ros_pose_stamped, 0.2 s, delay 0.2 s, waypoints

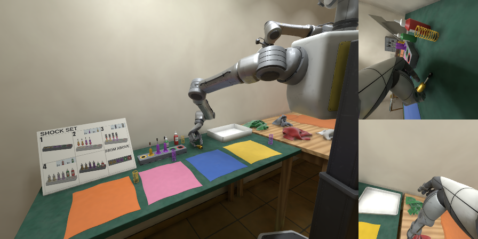R 562 31 498, 0 0 -100, 100 0 0, 104, tips 9 -10 133, 25 112 135, 7 113 135, -11 113 131. L 496 462 23, -58 -25 -78, 40 -92 0, 18, tips 15 -26 134, 16 -75 135, 7 -47 80, -11 -43 71. Base. Camera -537 626 482, 97 -4 -25, -6 -100 -6
right_pose: {position: {x: 0.5616, y: 0.0309, z: 0.4981}, orientation: {x: 0.707, y: 0.707, z: -0.002, w: 0.000}}
right_gripper: {position: 0.1037}
right_thumb: {thumb_x: 0.0088, thumb_y: -0.0099, thumb_z: 0.1331}
right_index: {index_x: 0.0249, index_y: 0.1122, index_z: 0.1349}
right_middle: {middle_x: 0.0065, middle_y: 0.1127, middle_z: 0.1353}
right_ring: {ring_x: -0.0114, ring_y: 0.1131, ring_z: 0.1314}
left_pose: {position: {x: 0.4963, y: 0.4621, z: 0.0230}, orientation: {x: 0.923, y: 0.191, z: -0.327, w: 0.067}}
left_gripper: {position: 0.0183}
left_thumb: {thumb_x: 0.0146, thumb_y: -0.0265, thumb_z: 0.1338}
left_index: {index_x: 0.0161, index_y: -0.0752, index_z: 0.1353}
left_middle: {middle_x: 0.0069, middle_y: -0.0467, middle_z: 0.0796}
left_ring: {ring_x: -0.0107, ring_y: -0.0432, ring_z: 0.0713}
base: {forward: 0.0000, left: 0.0000, turn_left: 0.000}

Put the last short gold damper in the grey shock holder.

right_pose: {position: {x: 0.5609, y: 0.0310, z: 0.4984}, orientation: {x: 0.707, y: 0.707, z: -0.001, w: 0.000}}
left_pose: {position: {x: 0.4960, y: 0.4624, z: 0.0157}, orientation: {x: 0.923, y: 0.191, z: -0.326, w: 0.067}}
left_gripper: {position: 0.0191}
left_thumb: {thumb_x: 0.0146, thumb_y: -0.0262, thumb_z: 0.1337}
left_index: {index_x: 0.0160, index_y: -0.0747, index_z: 0.1348}
left_middle: {middle_x: 0.0068, middle_y: -0.0469, middle_z: 0.0794}
left_ring: {ring_x: -0.0107, ring_y: -0.0432, ring_z: 0.0714}
